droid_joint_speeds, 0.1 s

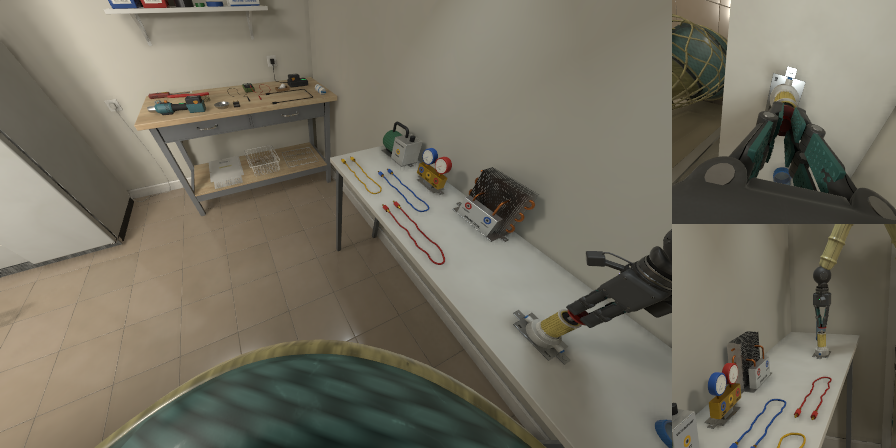R joints 161 13 -29 133 -4 -24 -65, 464 -469 1015, 1 0 -100, 60 -80 1, 14. Torso joints 657. Camera 127 20 1506, 67 17 -72, 25 -97 0

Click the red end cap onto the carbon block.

[-0.09, 0.04, 0.02, 0.01, 0.00, 0.11, 0.01, 0.93, 0.001]
